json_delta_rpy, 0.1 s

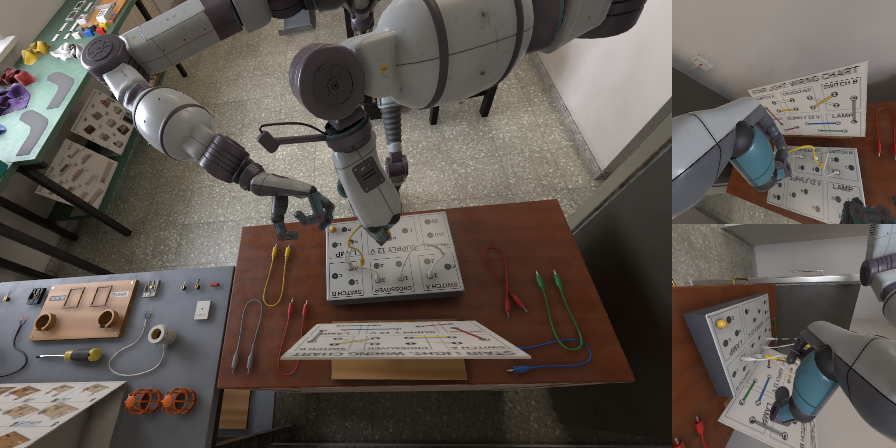R 703 -176 187, 79 22 -57, -22 97 8, 28, tips 24 25 133, 25 92 135, 8 54 93. L 757 -39 319, -19 -5 -98, -84 -52 19, 0, tips 24 -49 134, 28 -65 136, 9 -56 79. Base. Camera 1030 -27 799, -49 -12 -86, 3 99 -16

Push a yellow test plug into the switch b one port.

{"right": {"position": {"x": 2.8, "y": 0.5, "z": -7.1}, "rotation": {"roll": 0.1, "pitch": -0.4, "yaw": 0.9}}, "left": {"position": {"x": 0.2, "y": -11.5, "z": 1.7}, "rotation": {"roll": -1.1, "pitch": 0.7, "yaw": -0.2}}}
